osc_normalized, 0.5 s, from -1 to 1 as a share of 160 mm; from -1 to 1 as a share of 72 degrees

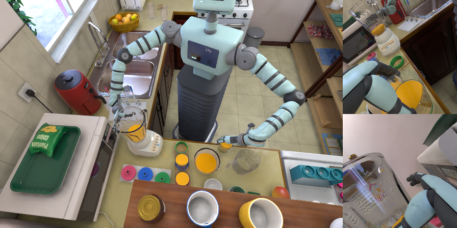R 588 -190 1142, -3 100 4, 99 2 14, 81, tips 13 -31 89, 18 110 90, 3 110 91. L 381 330 1060, -18 -10 -98, -47 88 0, 80, tips 13 8 104, 18 -87 105, 3 -82 105. Base. Camera 857 306 2026, -43 -30 -85, -51 86 -5

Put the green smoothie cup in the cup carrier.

[-0.001, -0.002, 0.000, 0.000, 0.000, 0.000, -1.00, 0.000, 0.000, 0.000, 0.000, 0.000, 0.000, 0.000, 0.000, 0.000, 0.194, -0.477, 0.270, 0.005, 0.002, 0.032, -0.60, 0.000, 0.000, 0.000, -0.004, -0.012, -0.008, 0.000, 0.000, 0.000, 0.000, 0.000, 0.000]
